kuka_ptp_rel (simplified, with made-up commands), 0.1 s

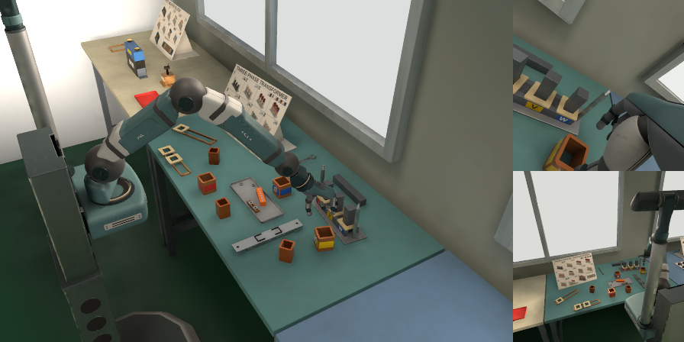R joints 28 44 92 5 0, 647 -300 993, 3 -2 -100, 88 -47 4, 40, tips 15 8 125, 15 84 125, 6 44 74. Torso joints 726. Base. Camera -96 -1201 1994, 39 71 -59, 87 -49 -1

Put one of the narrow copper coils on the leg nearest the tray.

PTP_REL {A1 1.31, A2 -1.34, A3 4.77, A4 -3.28, A5 3.45}
GRIP(36.4)
SET_thumb({thumb_x 0.0, thumb_y -1.3, thumb_z 0.0})
SET_index({index_x 0.0, index_y 4.5, index_z 0.0})
SET_middle({middle_x 0.0, middle_y -1.0, middle_z 2.0})
